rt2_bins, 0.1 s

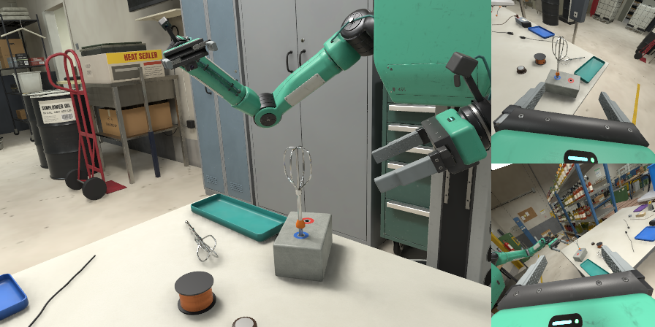R 618 -344 332, 30 95 -7, 91 -31 -27, 110. L 612 203 148, 54 -71 -45, -79 -62 3, 108. Camera 1069 521 329, -53 -79 -29, -81 58 -9

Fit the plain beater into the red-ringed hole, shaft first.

0 128 128 128 128 128 128 0 125 130 125 123 121 124 4
